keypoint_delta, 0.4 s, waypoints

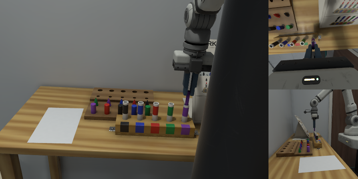R 180 315 668, 0 100 -1, 100 0 -2, 9. Base. Camera 463, 2 43 90, 100 -4 0

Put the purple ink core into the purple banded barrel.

R500533499487499501515499500
